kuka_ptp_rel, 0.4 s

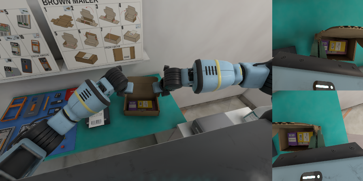R joints 97 50 -104 114 51 -67 78, 497 -238 133, 46 -3 -89, -5 -100 0, 3. L joints 66 4 -62 85 31 -88 42, 534 -47 136, 43 -16 -89, -35 -93 -1, 2. Torso joints 495. Base. Head -13 49. Camera 119 -18 617, 64 -15 -75, -22 -97 0

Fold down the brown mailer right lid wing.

R: PTP_REL {A1 -8.50, A2 -3.89, A3 -1.80, A4 7.33, A5 -28.09, A6 -14.14, A7 29.40}
L: PTP_REL {A1 -8.20, A2 1.22, A3 -6.22, A4 9.06, A5 -24.61, A6 2.47, A7 22.14}
L: GRIP(0.4)
